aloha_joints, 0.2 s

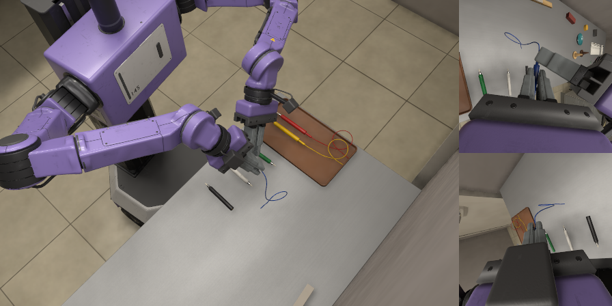R joints 144 39 53 112 -63 -54 112, 554 -93 194, 57 29 -77, -34 -77 -54, 5. L joints 95 29 104 99 -65 -74 -102, 521 -64 194, 27 -63 -73, -34 -77 54, 11. Torso joints 623. Camera 793 -459 1120, -30 35 -89, 82 57 -6
[1.663, 0.507, 1.822, 1.727, -1.142, -1.293, -1.783, 0.11, 2.506, 0.687, 0.920, 1.948, -1.100, -0.937, 1.954, 0.05, 0.623]

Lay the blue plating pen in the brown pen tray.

[1.664, 0.509, 1.822, 1.729, -1.136, -1.296, -1.784, 0.00, 2.507, 0.687, 0.918, 1.949, -1.100, -0.936, 1.955, 0.00, 0.623]
